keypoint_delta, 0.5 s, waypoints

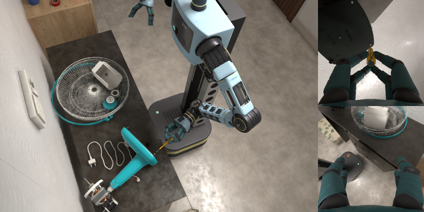R -52 1239 1240, -29 77 -57, -89 1 46, 112, tips 19 -66 131, 19 66 131, -19 66 131, -19 -66 131. L 100 1294 511, -69 15 -70, 63 -36 -69, 7, tips 18 11 131, 19 -12 131, -19 -5 130, -19 5 130. Camera 2234, 4 88 47, 100 -4 0

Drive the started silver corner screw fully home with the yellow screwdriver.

Ri500500500m500500500r500500500 L513507489493523512505474489t500478487i503535476m500530478r500469477
